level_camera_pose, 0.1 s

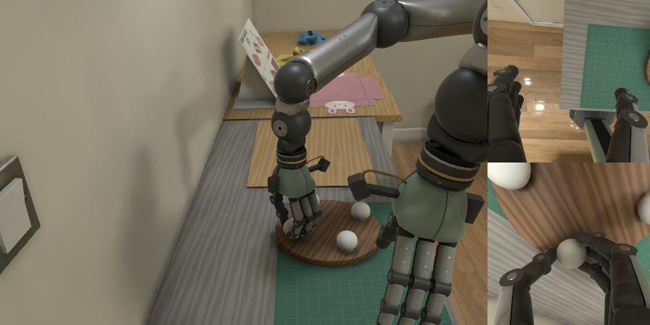R 65 568 813, -1 100 -1, 59 0 -80, 35, tips 0 -24 144, 23 18 145, 0 29 147, -23 19 145. L 160 396 442, -26 97 4, 11 -1 99, 126, tips 0 76 145, 23 -74 147, 0 -74 147, -23 -74 147. Base. Camera 617, -3 45 89, 100 7 0
R516642453499600499559500420035t500500500i500500500m500500500r500500500 L540599361474597504511499599126t500500500i500500500m500500500r500500500 B500500500

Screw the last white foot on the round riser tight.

R517642453500600500516500401020t500507498i500501500m500488498r500500499 L540599360
